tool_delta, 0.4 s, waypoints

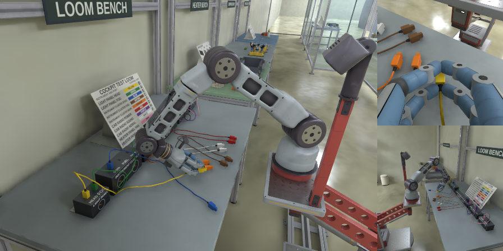R 62 618 887, 79 57 23, 28 0 -96, 0, tips 18 -4 147, 18 7 147, -18 9 147, -18 -9 147. Base. Camera 679, 2 44 90, 100 -4 0

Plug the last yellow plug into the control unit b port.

R534444433494462519500t500513493i500481490m500482491r500519491 B500500500
